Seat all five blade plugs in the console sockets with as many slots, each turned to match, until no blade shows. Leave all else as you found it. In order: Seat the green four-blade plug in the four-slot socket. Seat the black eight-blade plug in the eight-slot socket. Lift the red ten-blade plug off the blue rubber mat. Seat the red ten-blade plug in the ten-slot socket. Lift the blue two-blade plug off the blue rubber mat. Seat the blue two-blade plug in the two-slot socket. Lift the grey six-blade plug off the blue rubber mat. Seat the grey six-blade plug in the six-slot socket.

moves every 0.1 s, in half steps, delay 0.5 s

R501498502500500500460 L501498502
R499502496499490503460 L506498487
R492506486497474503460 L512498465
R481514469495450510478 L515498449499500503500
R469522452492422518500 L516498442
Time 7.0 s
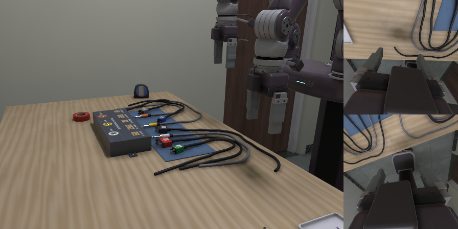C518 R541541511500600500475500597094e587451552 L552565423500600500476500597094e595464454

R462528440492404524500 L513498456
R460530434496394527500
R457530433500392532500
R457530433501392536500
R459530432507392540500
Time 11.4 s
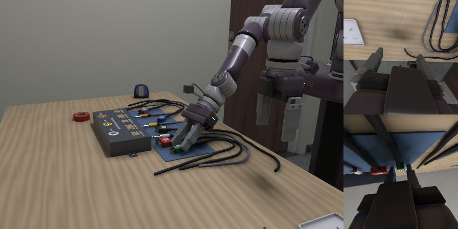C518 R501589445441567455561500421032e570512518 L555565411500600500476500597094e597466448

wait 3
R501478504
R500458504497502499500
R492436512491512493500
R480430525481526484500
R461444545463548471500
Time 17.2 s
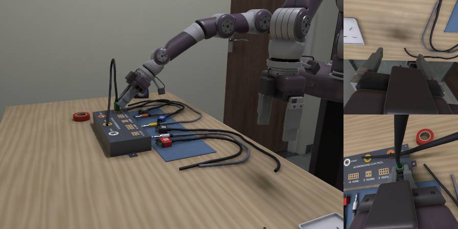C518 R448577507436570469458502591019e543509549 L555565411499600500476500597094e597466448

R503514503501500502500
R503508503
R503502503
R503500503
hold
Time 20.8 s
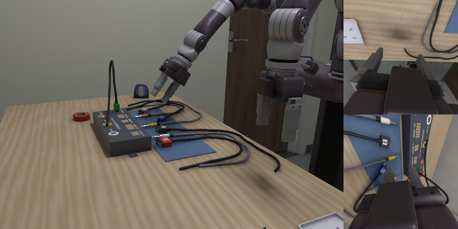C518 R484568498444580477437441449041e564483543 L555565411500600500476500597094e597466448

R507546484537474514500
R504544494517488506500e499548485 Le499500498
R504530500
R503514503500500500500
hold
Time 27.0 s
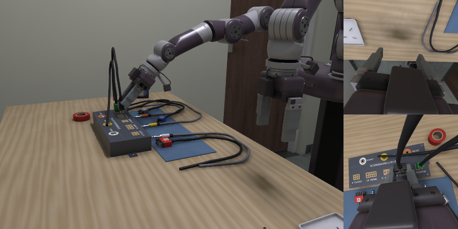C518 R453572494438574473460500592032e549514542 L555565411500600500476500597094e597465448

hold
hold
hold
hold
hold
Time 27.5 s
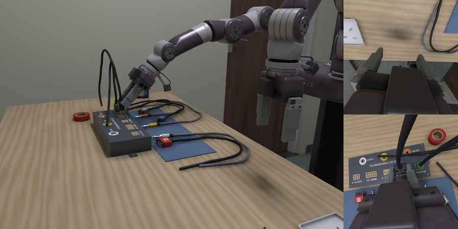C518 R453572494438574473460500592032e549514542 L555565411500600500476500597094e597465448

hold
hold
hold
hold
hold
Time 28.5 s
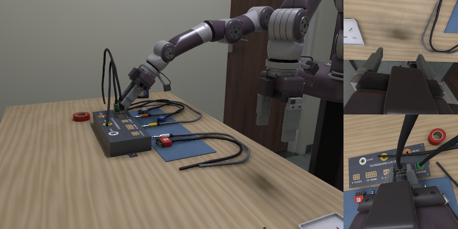C518 R453572494438574473460500592032e549514542 L555565411500600500476500597094e597465448

hold
hold
hold
R503498501
R503504501498500505500
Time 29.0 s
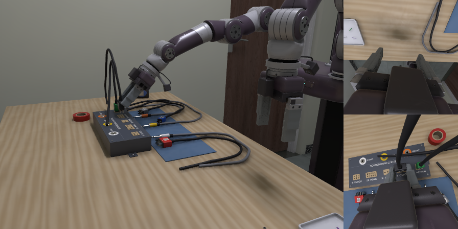C518 R453572494438574473460500592032e549514542 L555565411500600500476500597094e597465448

R503510501495500508500
R503512503
R503510503
R503508503500498500500
R503504501
R501500502
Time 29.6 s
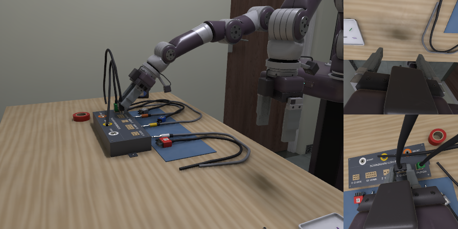C518 R453573494436572472460500592032e549514542 L555565411500600500476500597094e597465448

R499500503
R499500503
R500500500
R501500502501502502500
R499502503
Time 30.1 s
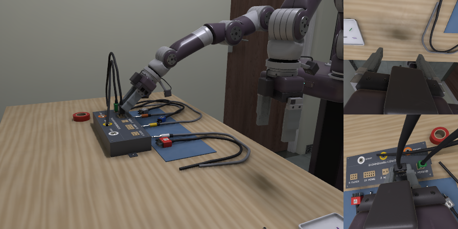C518 R454575493436571471459501591032e550516542 L555565411500600500476500597094e597465448

R499506503
R501510504
R501510504500500500500
hold
hold
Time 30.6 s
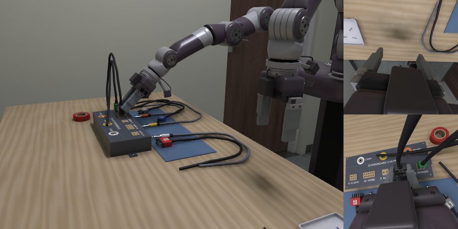C518 R453576493435571472460500592032e550517542 L555565411500600500476500597094e597465448

hold
R501510504500500496500
R501514504498500494500
R503518503496500500500
R504518505496500506500
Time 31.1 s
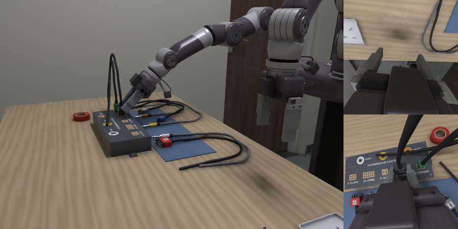C518 R453576493435570471460500591032e549517542 L555565411500600500476500597094e597466448

R503520503503500507500
R503520501511500502500
R503520501513500495500 L499498503
R501520502509500486500
R501520504500500483500
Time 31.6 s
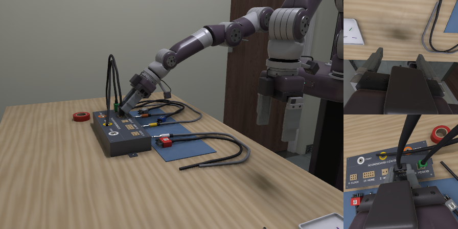C518 R453577494435569469459503591032e549517543 L555565411500600500476500597094e597466448

R502520506491500488500
R504520505490500502500
R506520504495502508500
R505520502503500507500
R505520502511500502500
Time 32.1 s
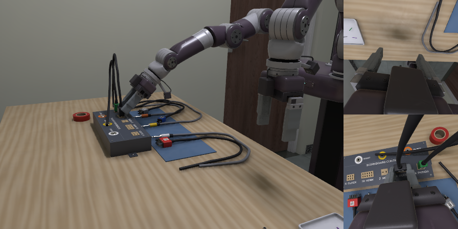C518 R453577493437572472459500591032e548518541 L555565411500600500476500597094e597466448

R503520501512500493500
R503520501509500484500
R503520503501500485500
R504520505492500490500
R505518507489500500500
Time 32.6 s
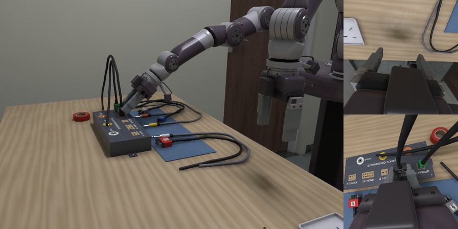C518 R453577493432567471460499592032e550518542 L555565411500600500476500597094e597466448

R507518506494500507500
R506518504502500506500
R505518502508500499500
R505518502507500495500
R505516502503500492500
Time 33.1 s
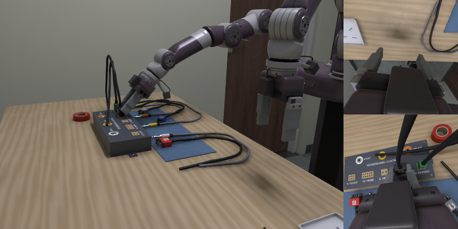C518 R453578493436570469460503591032e549518542 L555565411500600500476500597094e597466448

R503508503
R504500505
R506498504
R506496504
hold
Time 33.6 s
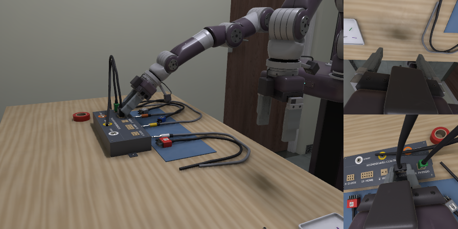C518 R453578493434569471460500592032e549518542 L555565411500600500476500597094e597466448

hold
hold
hold
hold
hold
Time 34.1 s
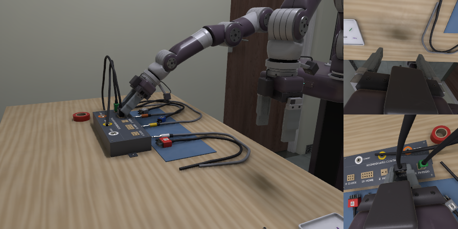C518 R453578493435570471460500591032e549517542 L555565411500600500476500597094e597465448

R504502505497500499500
R502506506496498500500
R502512506494498502500
R504514505496500506500
R504516505502500506500
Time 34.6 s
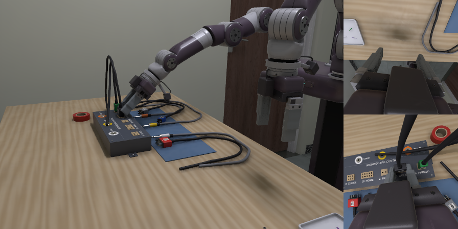C518 R453578493435570471460500592032e549517542 L555565411500600500476500597094e597465448

R503516503510498505500e502504493 Le498502501
R503514503513498495500
R501514504510498488500
R502514506501500487500
R505514507495500493500
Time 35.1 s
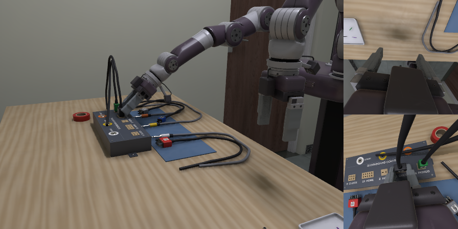C518 R453578493432566468459502591032e550517543 L555565411500600500476500597094e597465448

R505514507496500500500
R504512505500500500500
R504504505502500499500
R504494505
hold
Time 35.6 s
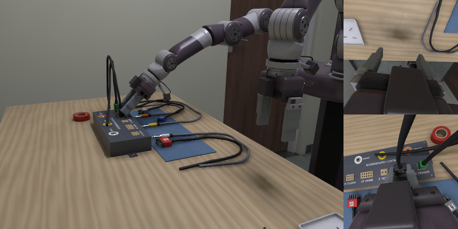C518 R453578493435570470459501591032e548516542 L555565411500600500476500597094e597466448

R504492505
hold
hold
hold
R504494505500500500520
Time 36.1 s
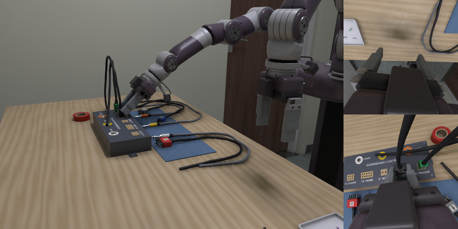C518 R453578493434569470459501591032e549514542 L555565411500600500476500597094e597465448

hold
hold
hold
R506494504
R513486506
R527472513
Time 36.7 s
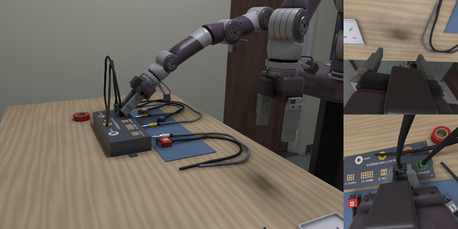C518 R453578494434569470459501591052e549514542 L555565411500600500476500597094e597465448

R545460521
R565452531
R585454538
R595462534
R594472522
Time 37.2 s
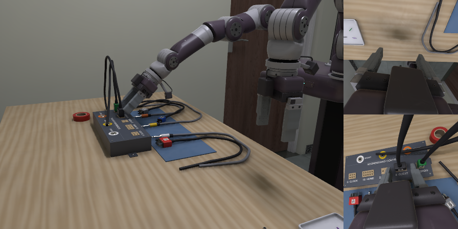C518 R456575495434569470459500591052e551509543 L555565411500600500476500597094e597465448

R580484491503500497500
R555498449504502494500
R532510411503502492500
R519518388503502492500
R514518379503500492500
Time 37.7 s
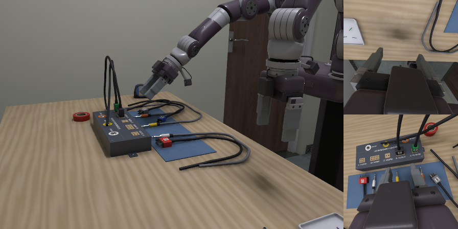C518 R476565502434568470459500591052e567492550 L555565411500600500476500597094e597465448

R515516377502500493500
R513518384502502493500
R513526399e483564427
R510530425501500497500e487554443
R507528457e491538465
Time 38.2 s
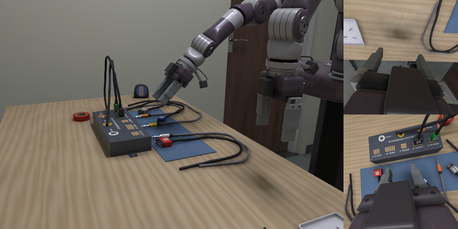C518 R485567480437573474460499592052e570500538 L555565411500600500476500597094e597465448

R504518481
R502508495
hold
hold
hold
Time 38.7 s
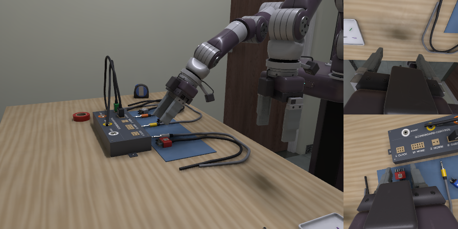C518 R487574458441577476462499592052e567512523 L555565411500600500476500597094e597465448

hold
R501506504
R501518504500498500500
R501534502
R503544501
R503544503500498500500e495528498
R503536503e494516496
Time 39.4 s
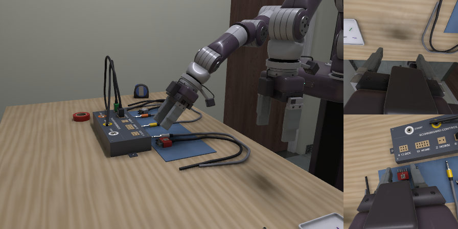C518 R487576456440576475461500592052e566515521 L555565411500600500476500597094e597465448

R503526503
R503516501
R501506502
hold
hold
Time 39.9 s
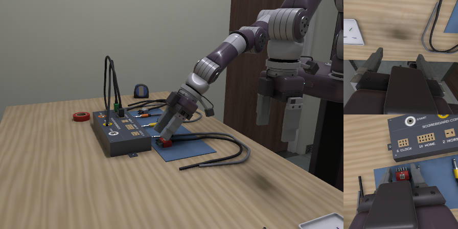C518 R487585456441577475460499592052e565521520 L555565411500600500476500597094e597465448

hold
R503496503498500501460
R503498503500500500460
R501498504500500500460
R501498502500500500490
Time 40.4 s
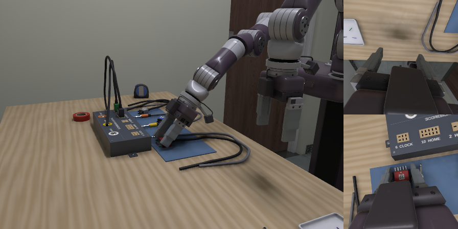C518 R487589456441577475460499592052e565523520 L555565411500600500476500597094e597465448

R501498504500500500490
R503498503500500500490
hold
hold
hold
hold
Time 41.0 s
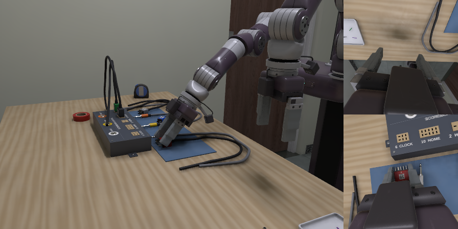C518 R487589456441577474460500592039e565523520 L555565411500600500476500597094e597465448

R498490501498500501500 L501498502500500500462
R496480500
R491462499497500503500
R489448498498500505500 L501496504498502501500
R488432496498500505500 L498494511493508505500
R490420497498500505500 L493494522485516510500
R498416501496498500500 L488490537469528519500
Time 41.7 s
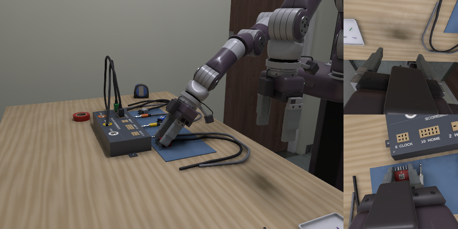C518 R487588456441576474460500592039e565522520 L555565411500600500476500597076e597465448

R507416506493496492500 L483486550455540524500
R527422515488492479500 L479482557454546524500
R546428525483490466500 L475482559455546522500
R565432531481490451500 L472484566467552521500
R581436538485490437500 L466484579481562518500
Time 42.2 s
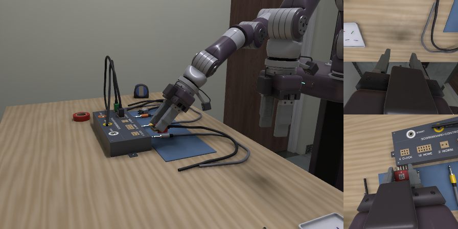C518 R484573454438573472460500591039e565511521 L554565414495600493484506598056e599461454

R581446533485498437500 L467484577492564514500
R566468526484512446500 L470484567501560508500
R549488522487524454500 L473488558508556505500
R545502521483540451500 L472490556516556507500
R545514523478560444500 L473492558521558511500
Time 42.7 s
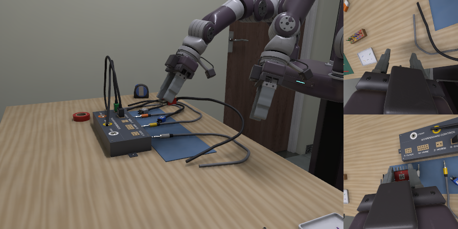C518 R492556458457581460457520588039e565492528 L548562427468589467517539590056e607458468

R551520526477574436500 L478490555530556510500
R551520526480576431500 L484490547537550507500
R548522524485574427500 L485492540542548503500
R545524523488572423500 L482492537544548496500
R543524524492570424500 L481492533543546488500
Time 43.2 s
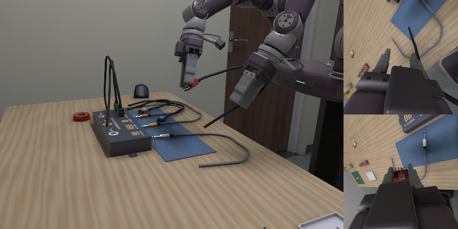C518 R509549466491586449493550586039e566480538 L539558447447585497560540569056e604451466

R543522524494564423500 L483492534540546480500
R538518520497550437500 L489494528531538481500
R527512513499536453500 L492496518522526485500
R516504509501520474500 L494498511512514493500
R508502505500508489500
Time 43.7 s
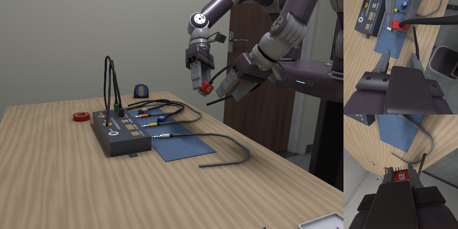C518 R520555471505579439568542560039e567477542 L535555458453577544584523549056e598457457

hold
hold
hold
hold
hold
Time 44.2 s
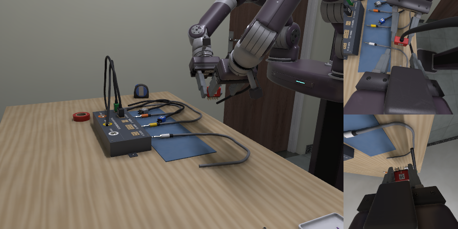C518 R528559475516573433597501525039e565477545 L532554464482567572597499525056e587469451

L503498501500500500500
hold
L501498502
hold
hold
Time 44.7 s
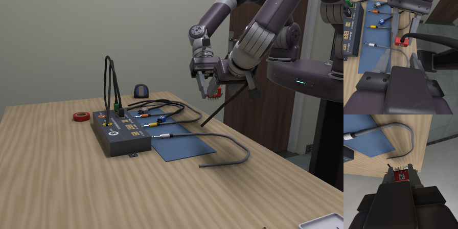C518 R528559475517573433597500525039e565477545 L532554464482567572597500525056e586470450

L488492492500494500500
L474484478500488500500
L455472455501482502500
L446460437499476503500
L458448420500474500500
L479438407501476502500
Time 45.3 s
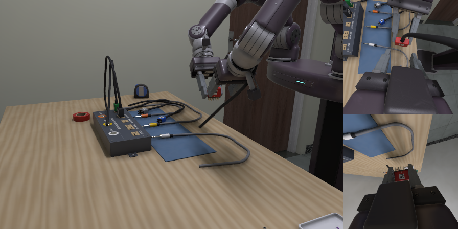C518 R528559475517573433597500525039e565477545 L532554464482567572597500524056e586470450

L502430399501480502500
L516428395499482503500
L521430398500484500500
L521436409500488500500
R500498504 L516452430500492500500
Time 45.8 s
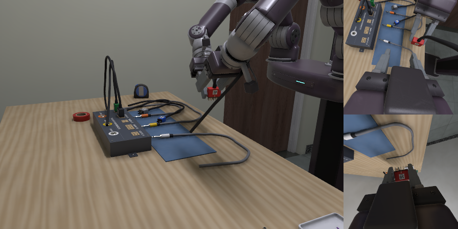C518 R528559475517573434597500525039e565477545 L521547451471567568592499540056e587472446

L513466454500494500500
L509480479
hold
hold
L507492502
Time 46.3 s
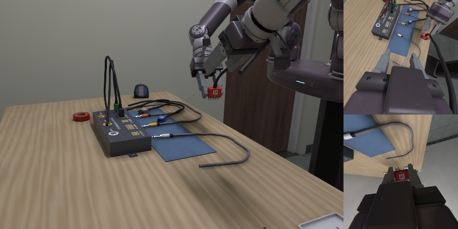C518 R528559474517573433597501525039e565477545 L524529422459567562584500555056e594476435

L506492498502504499500
L501492487504492500500
L497492471505476502500
L490490450508454505500
L481492432510434509500
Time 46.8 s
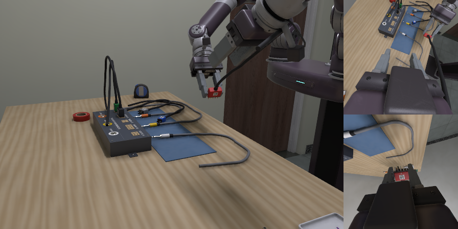C518 R528559474517572433597501525039e565477545 L524526418456567560581501558056e595476434

L476492421511424513500
L477490423510426515500
L483496438507440512500
L489498459503456507500
L495500482500476504500
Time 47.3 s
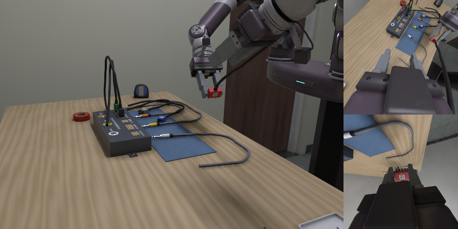C518 R528559474517572433597501525039e565477545 L521526410439563549563501578056e600471434

hold
L501500504
hold
hold
hold
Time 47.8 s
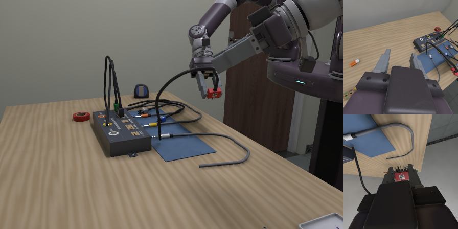C518 R528559475517573433597500524039e565477545 L516524393416553513515499599056e603466437

hold
hold
hold
hold
hold
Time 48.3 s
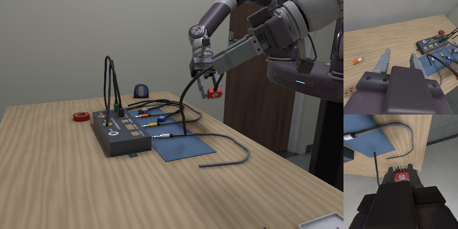C518 R528559475517573433597500525039e565477545 L516525393416553511514500599056e603466437

hold
hold
hold
hold
hold
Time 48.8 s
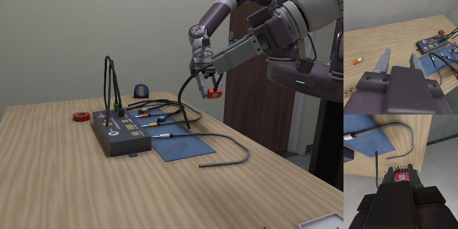C518 R528559475517573433597500525039e565477545 L516525393416553511514500599056e603466437

hold
hold
hold
hold
hold
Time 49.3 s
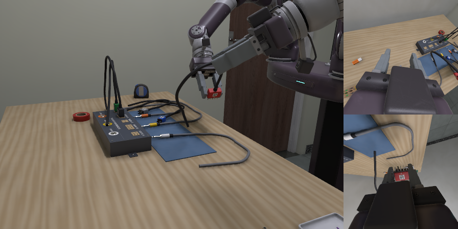C518 R528559475517573433597500525039e565477545 L516525393416553511514500599056e603466437

hold
hold
hold
hold
hold
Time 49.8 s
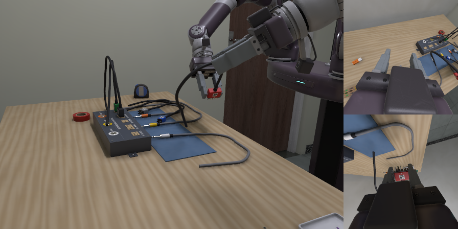C518 R528559475517573433597500525039e565477545 L516525393416553511514500599056e603466437

hold
hold
R504496499495504498500
R504492494489508498500
R506488487480516497500
